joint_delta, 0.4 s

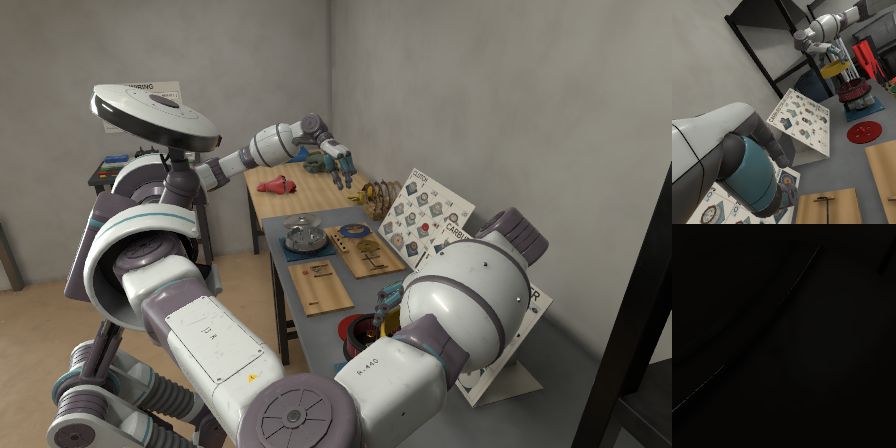R joints 130 76 -92 105 -46 104 88, 524 -404 250, -3 1 -100, -65 76 2, 119, tips 22 -31 142, 31 143 146, 6 142 147. L joints 76 70 -27 105 123 -70 -44, 652 327 289, 12 -36 -92, -30 87 -38, 12, tips 22 -35 153, 23 -81 155, 9 -54 92. Torso joints 420. Base. Camera 166 -925 774, 31 85 -43, 94 -35 -1

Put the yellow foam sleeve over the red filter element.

R497471500562518426580500t499502501i500494503m501497500 L493500499499500503496501t500500500i500500500m500500500 T504 B500500500
